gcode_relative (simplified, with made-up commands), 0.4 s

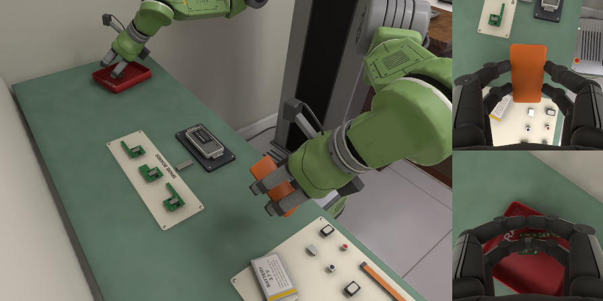R 480 -338 34, 41 -53 -74, -79 -61 0, 0, tips 18 -8 130, 18 6 130, -18 10 131, -18 -10 131. L 502 318 121, 5 -54 -84, -100 -8 0, 40, tips 18 28 146, 18 -28 146, -18 -28 146, -18 28 146. Base. Camera 782 510 503, -48 -54 -69, -76 66 1

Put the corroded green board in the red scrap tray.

T1 G91 G1 X-0.4 Y0.2 Z-10.9 A0.0 B0.0 C0.0 S0.2
T2 G91 G1 X0.0 Y0.0 Z0.0 A0.0 B0.0 C0.0 S25.0
